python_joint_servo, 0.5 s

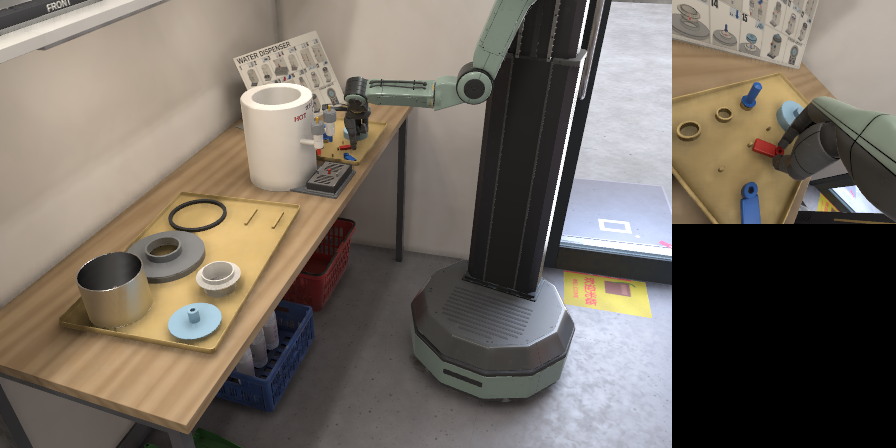R joints 73 11 79 -37 -84 83, 109 -507 825, -1 0 -100, -90 -44 1, 2, tips 19 41 148, 22 72 150, 8 52 86, -13 48 76. Torso joints 772. Base. Camera 1676 371 1683, -71 -44 -55, -50 86 -4
arm.servo_j([1.272, 0.191, 1.371, -0.654, -1.469, 1.446])
arm.gripper.move(0.002)
arm.move_thumb(0.019, 0.041, 0.148)
arm.move_index(0.022, 0.072, 0.150)
arm.move_middle(0.008, 0.052, 0.086)
arm.move_ring(-0.013, 0.048, 0.076)
torso.move(0.772)
base.move(0.000, 0.000, 0.000)

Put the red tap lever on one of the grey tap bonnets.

arm.servo_j([1.261, 0.118, 1.638, -0.621, -1.525, 1.199])
arm.gripper.move(0.000)
arm.move_thumb(0.021, 0.055, 0.144)
arm.move_index(0.024, 0.057, 0.145)
arm.move_middle(0.008, 0.052, 0.079)
arm.move_ring(-0.013, 0.049, 0.070)
